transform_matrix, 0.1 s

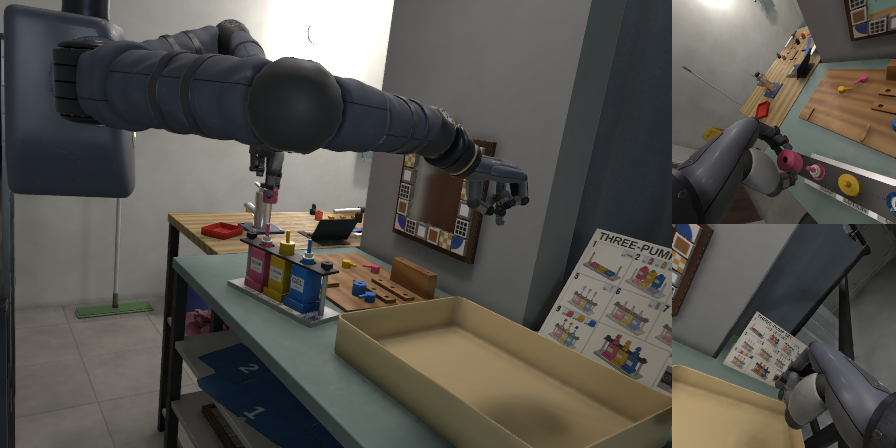R 688 -331 297, 43 1 -90, 90 -1 43, 0, tips 21 44 80, 18 47 124, 6 44 75, -10 40 66, -22 39 60. L 433 127 241, 0 0 -100, -35 -94 0, 26, tips 15 -26 124, 24 -67 126, 6 -67 125, -10 -42 56, -22 -42 51. Base. Camera 58 -1026 456, 42 88 -22, 91 -40 12
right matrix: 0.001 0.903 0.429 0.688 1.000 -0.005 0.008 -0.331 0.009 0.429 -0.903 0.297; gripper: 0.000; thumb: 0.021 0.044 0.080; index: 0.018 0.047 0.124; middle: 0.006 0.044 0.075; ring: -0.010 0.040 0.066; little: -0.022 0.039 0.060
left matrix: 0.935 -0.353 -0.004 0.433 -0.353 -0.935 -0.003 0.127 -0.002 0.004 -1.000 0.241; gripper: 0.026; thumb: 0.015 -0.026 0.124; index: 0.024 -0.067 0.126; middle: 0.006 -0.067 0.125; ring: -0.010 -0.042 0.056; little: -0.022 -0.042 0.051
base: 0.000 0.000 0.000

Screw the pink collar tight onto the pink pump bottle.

right matrix: 0.001 0.903 0.429 0.688 1.000 -0.006 0.009 -0.332 0.010 0.429 -0.903 0.296; index: 0.018 0.048 0.125; little: -0.023 0.038 0.060
left matrix: 0.935 -0.354 -0.004 0.434 -0.354 -0.935 -0.002 0.124 -0.003 0.003 -1.000 0.238; gripper: 0.012; thumb: 0.016 -0.037 0.122; index: 0.023 -0.061 0.124; middle: 0.006 -0.062 0.124; little: -0.021 -0.042 0.051
